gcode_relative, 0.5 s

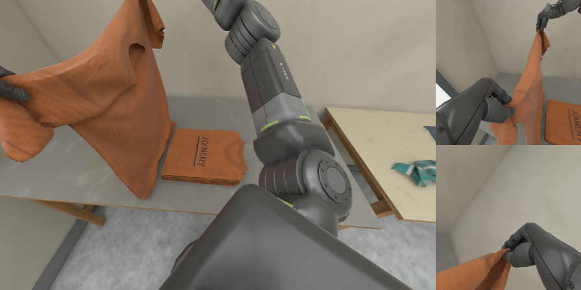R 715 -428 548, 57 -11 -81, 80 -13 58, 0, tips 15 40 125, 22 52 126, 3 47 125, -13 46 122, -28 49 109. L 421 -27 456, 9 -44 -89, -96 20 -20, 0, tips 14 -38 125, 21 -51 126, 4 -51 126, -12 -47 122, -27 -49 109. Base. Head -50 48. Camera 65 -63 575, 40 -51 -76, -77 -64 3

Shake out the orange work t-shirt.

T1 G91 G1 X30.4 Y19.5 Z-48.0 A-0.8 B2.8 C0.7 S0.2
T2 G91 G1 X30.0 Y20.9 Z-48.6 A1.5 B0.6 C0.9 S0.0
